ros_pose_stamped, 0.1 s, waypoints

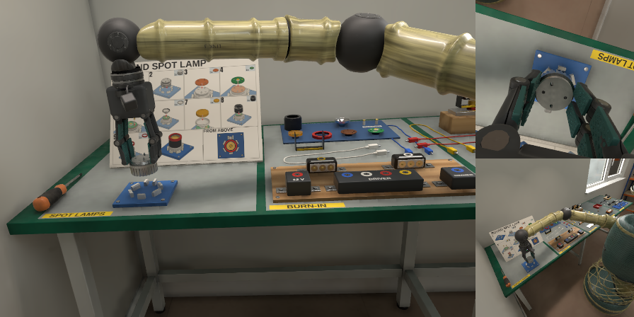R 816 239 108, -1 0 -100, 62 78 -1, 48. Base. Camera 62 479 367, 79 -51 -35, -56 -82 -7
pose: {position: {x: 0.8164, y: 0.2393, z: 0.1077}, orientation: {x: -0.330, y: -0.944, z: 0.004, w: 0.005}}
gripper: {position: 0.0485}
base: {forward: 0.0000, left: 0.0000, turn_left: 0.000}

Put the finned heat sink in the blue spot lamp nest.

pose: {position: {x: 0.8194, y: 0.2489, z: 0.0908}, orientation: {x: -0.334, y: -0.943, z: -0.001, w: 0.002}}
gripper: {position: 0.0427}
base: {forward: -0.0001, left: 0.0000, turn_left: 0.000}
